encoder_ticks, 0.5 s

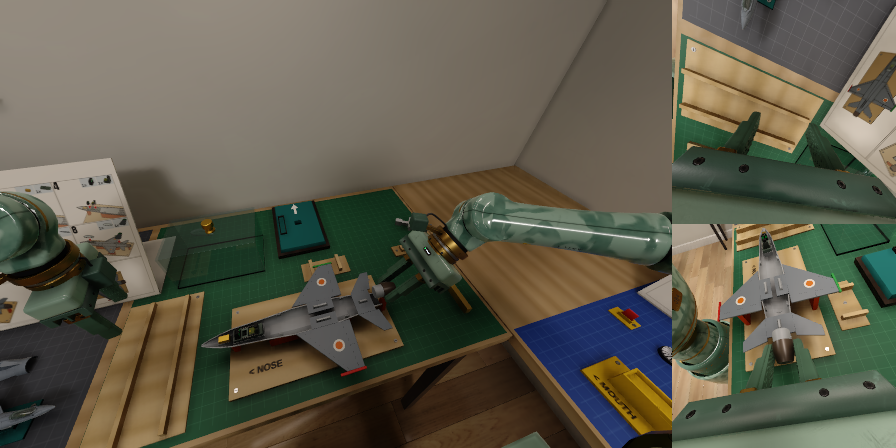R joints 77 75 -83 123 129 -57 137, 402 -193 877, 0 71 -70, 100 0 0, 27. L joints 101 60 -94 110 121 -103 3, 481 295 893, 0 -1 -100, 98 18 0, 64. Torso joints 248. Base. Camera 185 -23 1287, 70 -20 -68, -28 -96 0
2924,2899,1108,3446,3510,1397,3606,27,3199,2734,981,3300,3422,873,2079,64,248,0,0,2048

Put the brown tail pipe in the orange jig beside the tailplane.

2918,2898,1106,3445,3508,1399,3597,23,3199,2734,981,3300,3422,873,2079,64,248,0,0,2048
